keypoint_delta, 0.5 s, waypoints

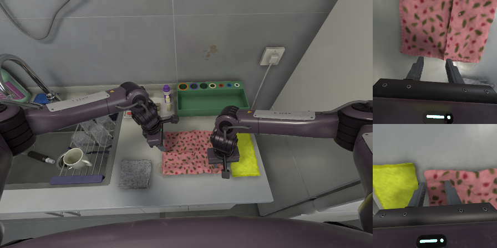R 145 700 271, 12 99 1, -99 12 -5, 39. L -99 662 351, 17 98 1, 6 0 -100, 45. Base. Camera 721, 0 83 56, 100 0 0

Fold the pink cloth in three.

R492501500491502499509500500 L500500500 B500500500
